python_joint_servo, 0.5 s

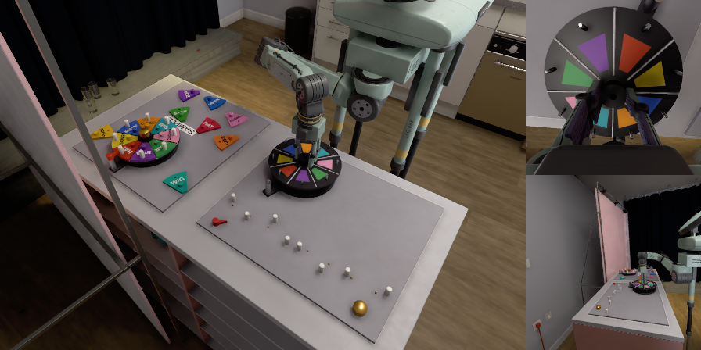R joints 81 102 -61 135 119 -100 53, 513 -52 87, 0 0 -100, 11 -99 0, 38. Torso joints 600. Base. Camera 1235 345 855, -54 -43 -72, -61 79 -1
arm.servo_j([1.420, 1.786, -1.072, 2.356, 2.085, -1.750, 0.933])
arm.gripper.move(0.038)
torso.move(0.600)
base.move(0.000, 0.000, 0.000)

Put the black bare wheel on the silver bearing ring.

arm.servo_j([1.421, 1.758, -1.121, 2.389, 2.035, -1.727, 0.942])
arm.gripper.move(0.053)
